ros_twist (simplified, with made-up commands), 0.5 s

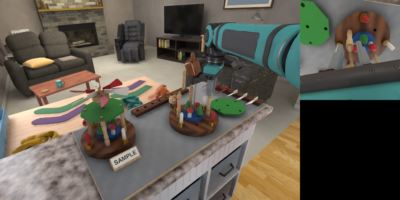R 471 -368 1026, 0 1 -100, -18 98 1, 30. Camera 177 256 1350, 64 -60 -48, -70 -71 -5

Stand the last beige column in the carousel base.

twist: {linear: {x: 0.155, y: -0.104, z: 0.058}, angular: {x: 0.00, y: 0.00, z: 0.00}}
gripper: {position: 0.033}
